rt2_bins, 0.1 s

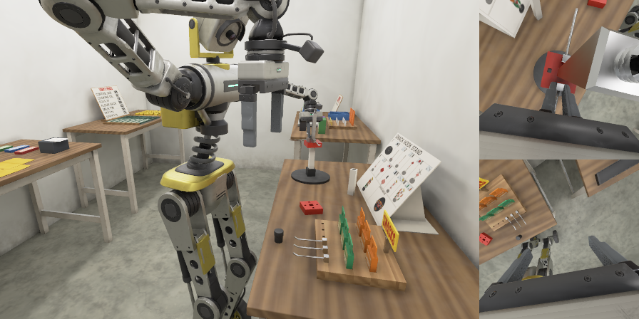R 348 -319 1165, 0 0 -100, 0 -100 0, 110. L 205 650 938, 17 -30 -94, -87 -50 0, 13. Base. Camera 541 -782 1277, -44 84 -31, 89 46 -1

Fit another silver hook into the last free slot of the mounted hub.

0 128 128 128 128 128 128 0 128 128 126 128 128 128 255 128 128 128
